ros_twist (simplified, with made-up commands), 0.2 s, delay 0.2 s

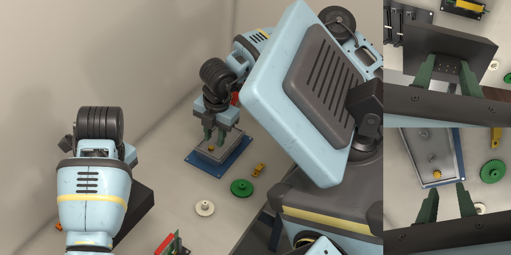R 494 -8 109, 0 0 -100, -99 -16 0, 30. L 453 348 223, 0 -1 -100, 16 -99 1, 39. Base. Camera -37 641 964, 49 -52 -70, -72 -69 1

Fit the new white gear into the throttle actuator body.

right_twist: {linear: {x: -0.128, y: 0.187, z: -0.045}, angular: {x: 0.01, y: 0.00, z: 0.02}}
right_gripper: {position: 0.030}
left_twist: {linear: {x: 0.000, y: 0.000, z: 0.000}, angular: {x: 0.00, y: 0.00, z: 0.00}}
left_gripper: {position: 0.000}
cmd_vel: {linear: {x: 0.000, y: 0.000}, angular: {z: 0.00}}
